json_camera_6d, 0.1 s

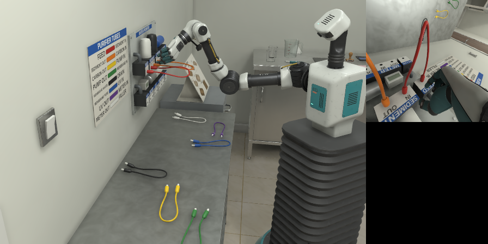R -114 -306 1767, -88 25 40, -6 79 -61, 16, tips 15 25 124, 15 69 126, 6 44 74, -10 41 66, -21 40 59. Base. Camera 1668, 0 -92 -40
{"arm": {"position": [-0.114, -0.306, 1.767], "rotation": [0.467, 0.562, 0.683, -0.059, 0.790, -0.610], "gripper": 0.016, "thumb": [0.015, 0.025, 0.124], "index": [0.015, 0.069, 0.126], "middle": [0.006, 0.044, 0.074], "ring": [-0.010, 0.041, 0.066], "little": [-0.021, 0.040, 0.059]}, "base": [0.000, 0.000, 0.000]}

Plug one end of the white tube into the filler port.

{"arm": {"position": [-0.114, -0.306, 1.767], "rotation": [0.467, 0.562, 0.683, -0.059, 0.790, -0.610], "gripper": 0.016, "thumb": [0.015, 0.025, 0.124], "index": [0.015, 0.068, 0.125], "middle": [0.007, 0.043, 0.073], "ring": [-0.010, 0.041, 0.066], "little": [-0.021, 0.039, 0.060]}, "base": [0.001, 0.000, -0.009]}
